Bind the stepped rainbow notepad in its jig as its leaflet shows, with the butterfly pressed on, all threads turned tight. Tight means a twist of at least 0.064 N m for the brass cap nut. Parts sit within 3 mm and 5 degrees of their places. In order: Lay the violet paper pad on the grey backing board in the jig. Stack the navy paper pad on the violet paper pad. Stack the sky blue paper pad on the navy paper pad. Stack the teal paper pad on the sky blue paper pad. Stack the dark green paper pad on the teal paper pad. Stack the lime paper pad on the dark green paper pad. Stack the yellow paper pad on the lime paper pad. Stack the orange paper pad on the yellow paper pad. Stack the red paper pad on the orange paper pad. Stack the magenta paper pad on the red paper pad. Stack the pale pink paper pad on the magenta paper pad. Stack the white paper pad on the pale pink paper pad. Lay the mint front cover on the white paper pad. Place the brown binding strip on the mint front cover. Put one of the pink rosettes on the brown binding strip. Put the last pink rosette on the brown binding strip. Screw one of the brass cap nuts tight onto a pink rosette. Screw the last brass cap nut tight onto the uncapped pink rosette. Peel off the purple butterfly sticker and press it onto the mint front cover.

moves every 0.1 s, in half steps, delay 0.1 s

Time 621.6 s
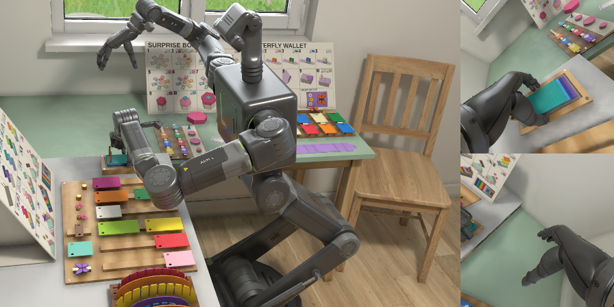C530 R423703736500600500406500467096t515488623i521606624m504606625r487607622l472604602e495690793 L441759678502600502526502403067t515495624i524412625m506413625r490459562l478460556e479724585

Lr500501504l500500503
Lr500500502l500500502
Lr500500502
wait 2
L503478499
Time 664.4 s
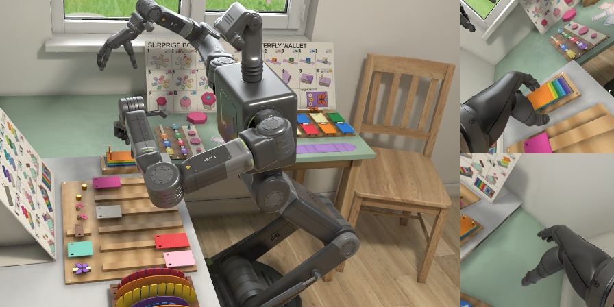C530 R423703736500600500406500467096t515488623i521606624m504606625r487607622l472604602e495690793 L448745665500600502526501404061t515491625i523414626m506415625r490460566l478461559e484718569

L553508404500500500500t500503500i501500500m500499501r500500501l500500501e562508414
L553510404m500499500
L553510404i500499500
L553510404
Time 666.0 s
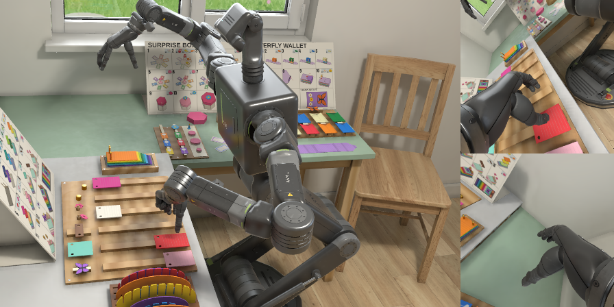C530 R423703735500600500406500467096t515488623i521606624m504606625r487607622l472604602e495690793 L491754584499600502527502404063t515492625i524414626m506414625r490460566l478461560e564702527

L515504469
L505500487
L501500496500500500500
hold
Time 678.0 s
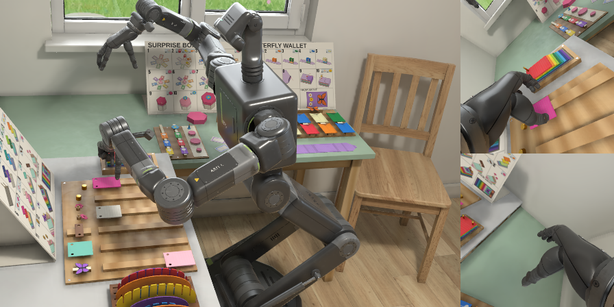C530 R423703735500600500406500467096t515488623i521606624m504606625r487607622l472604602e495690793 L436754647499600501526502403063t515492625i523414626m506414625r490460566l478461560e489721564

L500504487
hold
hold
hold
L502512501501498498500
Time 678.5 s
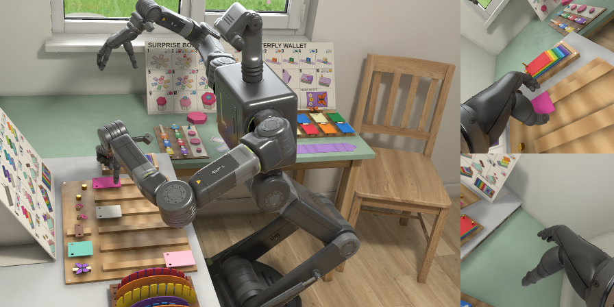C530 R423703736500600500406500467096t515488623i521606624m504606625r487607622l472604602e495690793 L436755645499600501526501403063t515492625i523414626m506414625r490460566l478461560e489722563

L502526501
L504530499
L503522499
L503516499
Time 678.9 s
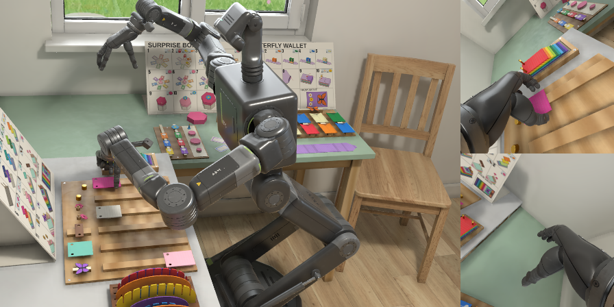C530 R423703736500600500406500467096t515488623i521606624m504606625r487607622l472604602e495690793 L436760645500600501527501404063t515492625i523414626m506414625r490460566l478461560e490725564

L503510499
L503506499
hold
hold
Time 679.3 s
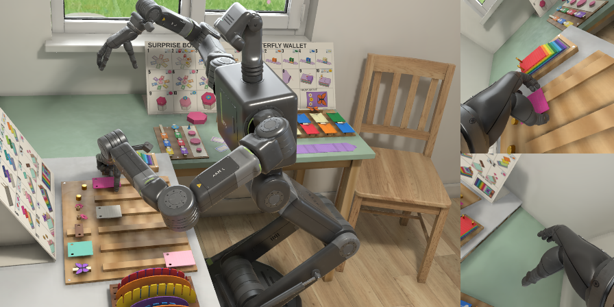C530 R423703736500600500406500467096t515488623i521606624m504606625r487607622l472604602e495690793 L436762645500600502527501404063t515492625i523414626m506414625r490460566l478461560e491725564

Lt500498500i500502500m500503500
Lt500493500i500507500m500505500
Lt500490500i500509500m500505500
Lt500496500i500504500m500505500
Lt500496500m500502500
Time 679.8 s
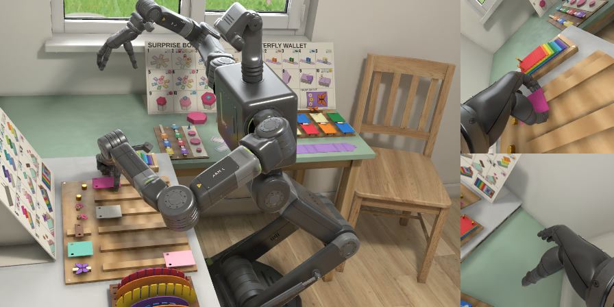C530 R423703736500600500406500467096t515488623i521606624m504606625r487607622l472604602e495690793 L436762645500600501527501404055t515489625i524419626m506419625r490460566l478461560e491725564

Lt501482498i499508499m500508499r500500497l501500498
Lt502469494i499515498m500514497l501500497
Lt503465491i499517497m500516495r500500497
Lt503465491i499519497m499518495r500500497l501500497
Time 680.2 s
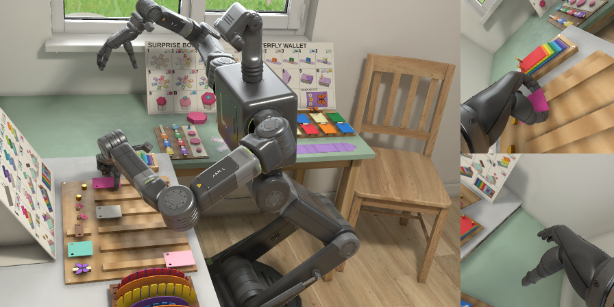C530 R423703736500600500406500467096t515488623i521606624m504606625r487607622l472604602e495690793 L436762645500600501527501404052t515486625i524420626m507419625r490460563l479461557e491725564

Li498520496m499519495r500500497
Lr500500497l501500498
Lr500500497l500500498
Lt502466492i499518497m500517496l500500498
Lt502468492i499516497m500515496r500499497l500500498
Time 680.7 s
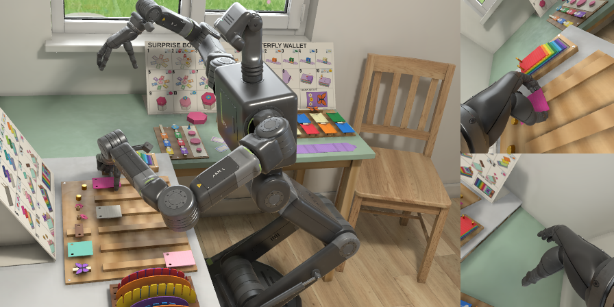C530 R423703736500600500406500467096t515488623i521606624m504606625r487607622l472604602e495690793 L436762645500600501527501404052t515487625i523420625m506420625r491460559l479461554e491725564

L502486501t502470494i499515498m500514497l500499498
L502468501t502472494i499514498m499513497
L504450518t502473494r499499499l500499499
L509438548t502473495r499499499l500499499
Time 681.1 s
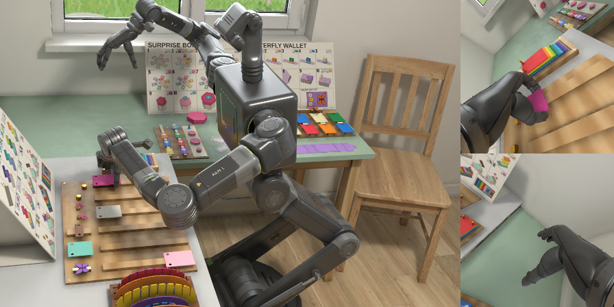C530 R423703735500600500406500467096t515488623i521606624m504606625r487607622l472604602e495690793 L436757647500600502527502404052t515487625i524420625m506420625r490459557l479460552e489723564

L514436575m500513497e458464542
L515440590t502469493i499515497m500515496r500499499l500499499
L517458597
L518476600
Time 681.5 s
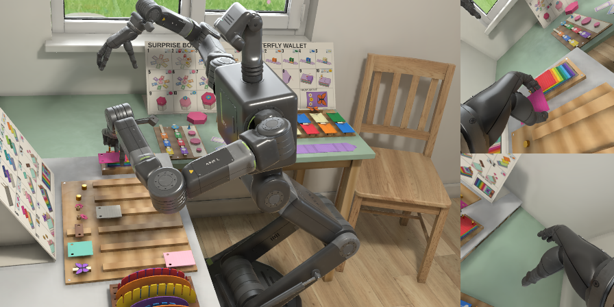C530 R423703736500600500406500467096t515488623i521606624m504606625r487607622l472604602e495690793 L439745668500600501526501404052t515487624i524420625m506420625r490458556l478458551e480717575

L516496582t502467493i499517498m500516496r500499499
L511508553t502467492
L508512526
L505508510
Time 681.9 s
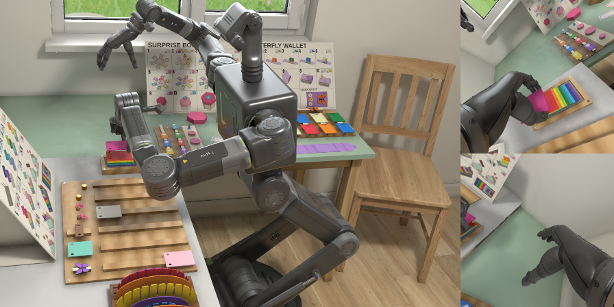C530 R423703736500600500406500467096t515488623i521606624m504606625r487607622l472604602e495690793 L441746678500600501527501404052t515487624i524420626m507420625r490457556l478458551e477717585

L502504501t502469493i498516497m499515496
L501500498
Lt502471494i498515498m499514497
hold
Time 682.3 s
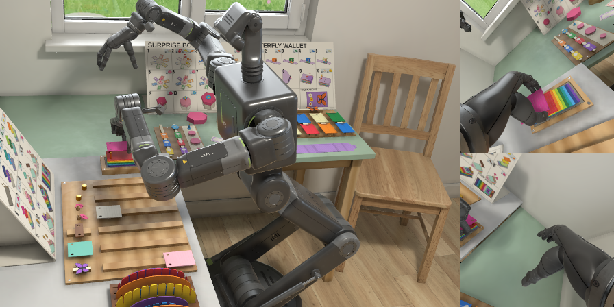C530 R423703736500600500406500467096t515488623i521606624m504606625r487607622l472604602e495690793 L441747678500600501527501404052t515487624i523420625m506420625r490457556l478458551e477717585

Lt502472494i499514498
hold
L503500499
L503504499499498502500
L503510499
L503512499
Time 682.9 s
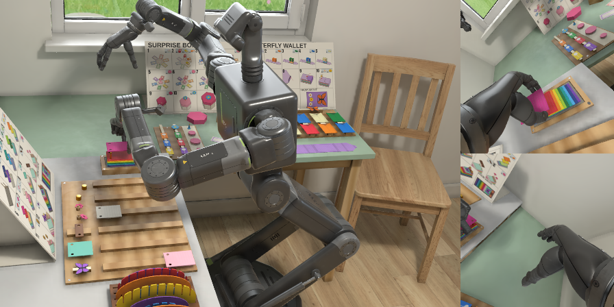C530 R423703736500600500406500467096t515488623i521606624m504606625r487607622l472604602e495690793 L441748678500600501527501404052t515487624i523420625m506420625r490457555l478458551e477718585

L503508499
L503502499
hold
hold
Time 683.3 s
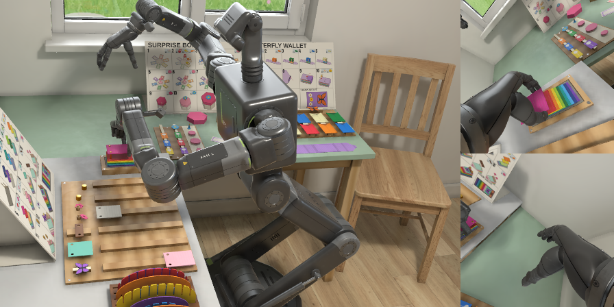C530 R423703736500600500406500467096t515488623i521606624m504606625r487607622l472604602e495690793 L441750678500600501527501404052t515487624i523420625m506420625r490457555l478458551e478719585

L502504501
L504510501
L503510499
L502504494
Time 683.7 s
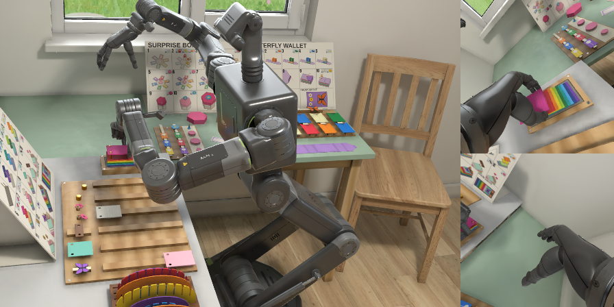C530 R423703736500600500406500467096t515488623i521606624m504606625r487607622l472604602e495690793 L441752678499600501527501404052t515487624i523420625m506420625r490457555l478458551e478720585

hold
hold
L501498498
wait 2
L503506499
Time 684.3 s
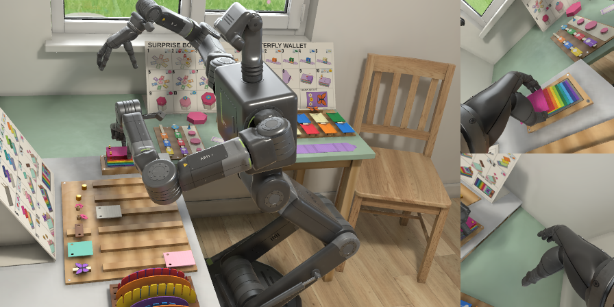C530 R423703736500600500406500467096t515488623i521606624m504606625r487607622l472604602e495690793 L441752678499600501527501404052t515487624i524420626m506420625r490457555l478458551e478720584

L502512501
L502514501
L502510501t502478497i499511499m500511498
L503506499t501493500i500504500m500504500
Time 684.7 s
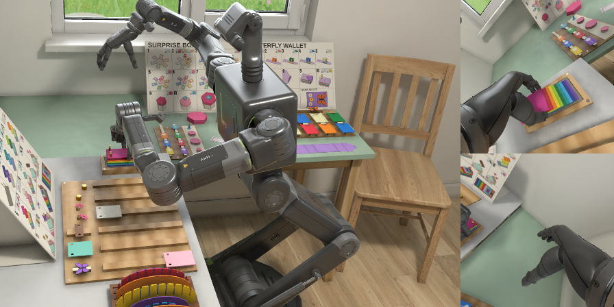C530 R423703736500600500406500467096t515488623i521606624m504606625r487607622l472604602e495690793 L441754678500600501527501404052t515487624i524420626m506420625r490457555l478458551e479722585

Lt500501500i500499500m500499500
Lt500501500
Lt500501500i500498500m500498500
Lt500502500i500498500m500498500
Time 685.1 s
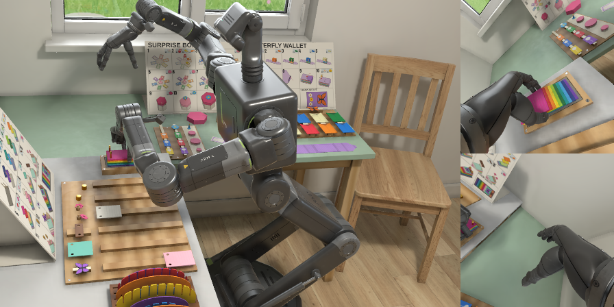C530 R423703736500600500406500467096t515488623i521606624m504606625r487607622l472604602e495690793 L441755678500600501527501404056t515490625i524418626m506418626r490457555l478458551e479722585

Lt500506500i500494500m500494500r500501502l500501501
Li500493500m500493500
Lt500503500i500496500m500496500r500501505l501502505
Lr500501504l501501504
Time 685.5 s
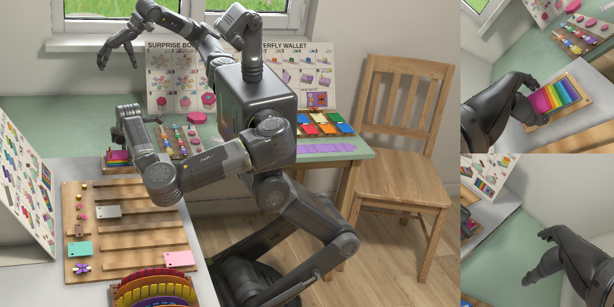C530 R423703736500600500406500467096t515488623i521606624m504606625r487607622l472604602e495690793 L441755678500600501527501404068t515495625i524412626m506412626r490458558l478460553e479722585

Lr500501507l501502504
Ll500501504
Lt500499500r500501504l500500504
Lr500500502
